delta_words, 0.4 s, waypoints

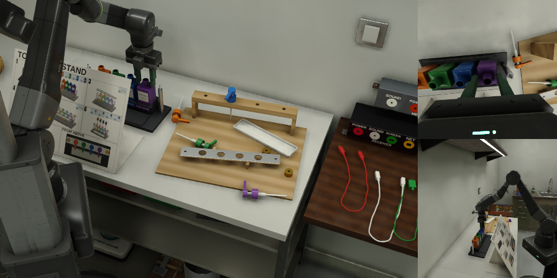R -203 1118 1513, 0 100 0, 91 0 -42, 44. Base. Camera 2095, 1 67 74, 100 -1 0

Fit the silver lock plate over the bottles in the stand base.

R right 2 up 39 near 2 tipaway 0 open 16 B500500500
